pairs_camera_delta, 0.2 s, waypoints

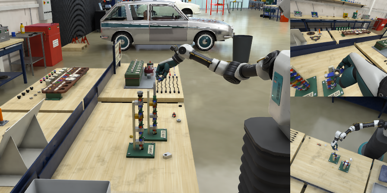R 87 -109 1766, -34 94 -6, -72 -22 65, 11, tips 16 28 124, 16 62 125, 6 45 63, -10 43 56, -22 42 51. Base. Camera 1587, -1 -95 -32

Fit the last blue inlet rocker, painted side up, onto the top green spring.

position x=-15 y=-1 z=+0 rotation rx=+0.1 ry=-0.7 rz=-0.6 grip=-11 thumb thumb_x=+1 thumb_y=+11 thumb_z=-3 index index_x=+2 index_y=-11 index_z=-3 middle middle_x=+0 middle_y=-1 middle_z=+1 ring ring_x=+0 ring_y=+0 ring_z=+0 little little_x=+0 little_y=+0 little_z=+0
